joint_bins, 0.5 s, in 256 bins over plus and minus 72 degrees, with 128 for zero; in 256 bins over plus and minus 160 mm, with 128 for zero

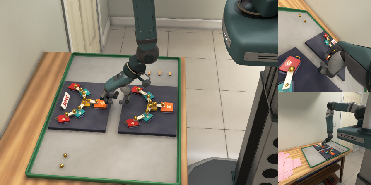R joints -10 66 119 -41 3, 498 92 49, -1 3 -100, 99 13 0, 8, tips 18 30 106, 18 64 107, 6 43 74. Torso joints 875. Base. Camera 317 1045 945, 8 -75 -66, -100 -10 -1

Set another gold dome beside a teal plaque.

112 133 96 155 134 22 128 128 128 128 128 128 128 128 128 128 128 128 128
